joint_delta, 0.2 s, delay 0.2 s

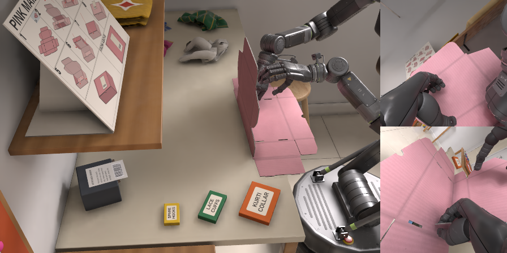R joints 26 28 -38 95 51 -58 -51, 480 -105 818, 35 -6 -94, 22 98 2, 0, tips 14 36 124, 21 49 123, 5 50 124, -12 50 122, -27 50 109. L joints 12 9 -51 115 -53 -62 58, 461 8 968, 74 0 -67, -67 2 -74, 70, tips 15 -4 124, 21 -89 125, 4 -89 125, -13 -90 121, -27 -91 108. Torso joints 352. Base. Camera 784 1086 1750, -4 -75 -66, -100 7 -2

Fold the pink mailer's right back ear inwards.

R496497495480500508488501t503515495i500499500m500498499r500499499l500500500 L498486497484454503528499t500500500i500501500m500500500r500500500l500500500 B500500500
